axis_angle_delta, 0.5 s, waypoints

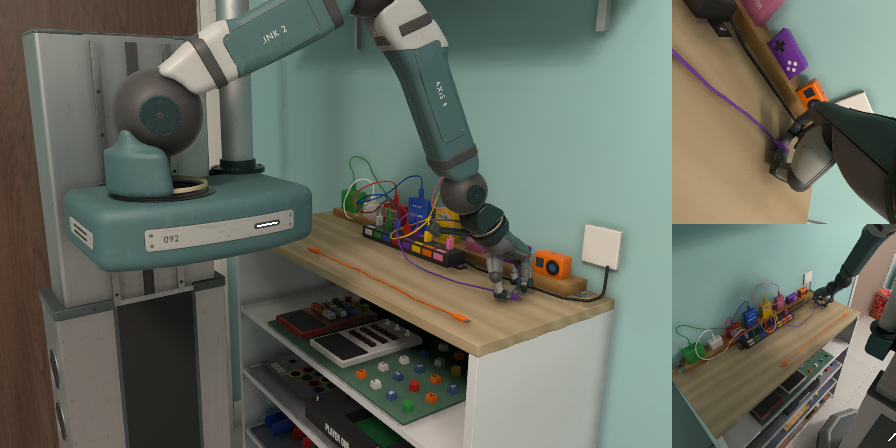R 227 562 -1, 22 0 -97, 1 100 0, 1, tips 18 34 106, 19 58 108, 6 43 66. Base. Camera 817 -266 376, -78 58 -24, 59 81 1

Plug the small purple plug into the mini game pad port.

position: 0.0 0.0 1.3; rotation: -0.04 -0.92 -0.39 0.1; gripper: 0.0; thumb: 0.0 0.3 -0.1; index: 0.1 -0.4 -0.1; middle: 0.0 0.1 -0.2
base: 0.0 0.0 0.0
